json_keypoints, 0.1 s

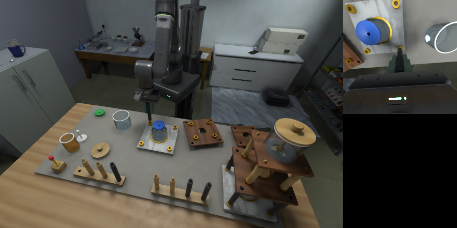R 404 98 129, 0 0 -100, 39 -92 0, 17. Base. Camera 837 521 655, -62 -41 -67, -57 82 2
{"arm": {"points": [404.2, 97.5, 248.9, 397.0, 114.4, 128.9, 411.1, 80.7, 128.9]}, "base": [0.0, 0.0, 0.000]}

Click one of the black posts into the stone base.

{"arm": {"points": [404.3, 97.6, 248.2, 400.1, 107.2, 128.2, 408.0, 88.3, 128.2]}, "base": [-0.1, 0.1, 0.000]}
